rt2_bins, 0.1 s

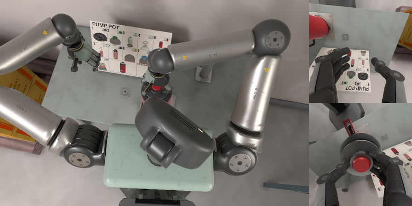R 352 17 337, 2 1 -100, 47 88 2, 56, tips 0 -35 144, 23 28 146, 0 38 146, -23 31 146. L 448 326 334, 2 -1 -100, 14 99 -1, 54, tips 0 37 145, 23 -35 147, 0 -35 147, -23 -35 147. Base. Camera 0 15 1225, 30 1 -95, 5 -100 0

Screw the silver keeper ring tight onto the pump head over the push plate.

0 128 128 128 128 128 128 107 128 125 128 128 134 128 128 130 128 128 133 128 128 128 128 128 128 128 146 128 128 128 128 128 128 128 128 128 128 128 128 128 128 128
